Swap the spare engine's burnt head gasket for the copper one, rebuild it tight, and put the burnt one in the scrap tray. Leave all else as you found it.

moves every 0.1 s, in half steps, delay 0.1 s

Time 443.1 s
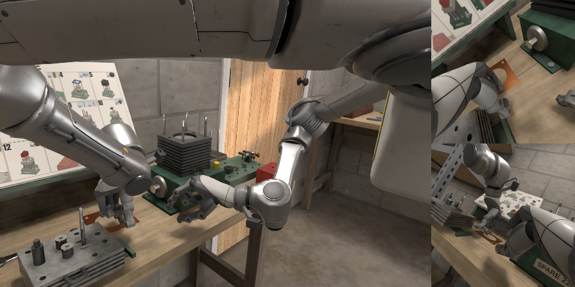C517 R483587398428569509435428526011t515531634i517570635m507547580r489544572e575538457 L453596396520598492566480427010t517468622i518430623m507453580r489457572e444493308

L491504511507498507500
L488506514508500509500
L488504514510500510500
L490504515510500510500
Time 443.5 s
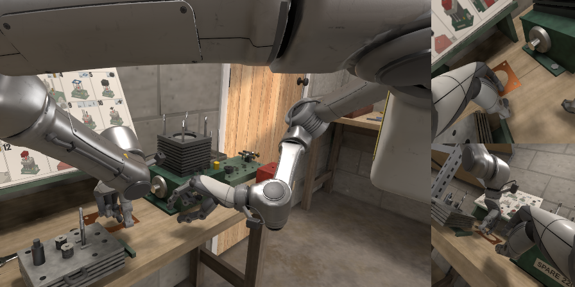C517 R483587398428569509435428526011t515531634i517570635m507547580r489544572e575538457 L450597398516599495567485427010t517468622i518430623m507453580r489457572e444496308

L488506514510500510500
L488506514510500507500e503518500
L491504514510500507500
L494508508
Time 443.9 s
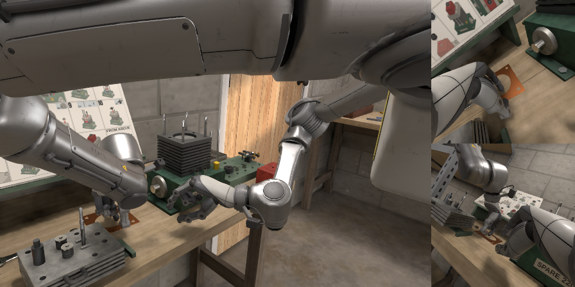C517 R483587398428569509435428526011t515531634i517570635m507547580r489544572e575538457 L447599401510599502568495427010t517468622i518430623m507453580r489457572e445501307

L500512503
L501514501501500501500
L503512500
L501508499
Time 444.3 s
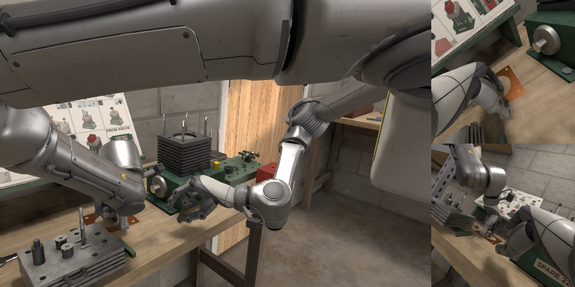C517 R483587398428569509435428526011t515531634i517570635m507547580r489544572e575538457 L446601403508600504568498426010t517468622i518430623m507453580r489457572e445504307

Lt500500501
hold
Li500499501
Li500500501
Lt500496501i500504501
hold
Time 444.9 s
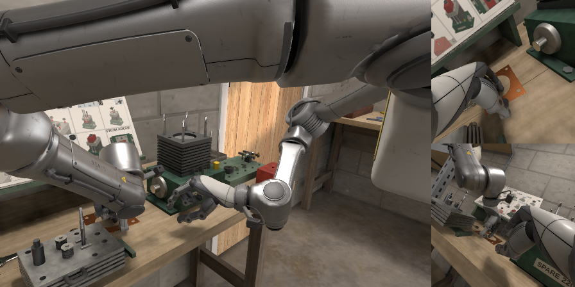C517 R483587398428569509435428526011t515531634i517570635m507547580r489544572e575538457 L446602403507600505568498426010t517468622i518431623m507453580r489457572e445505307

Lt501496500i501505500
Lt501496500i501505500
Lt501496500i501505500
Li500504501
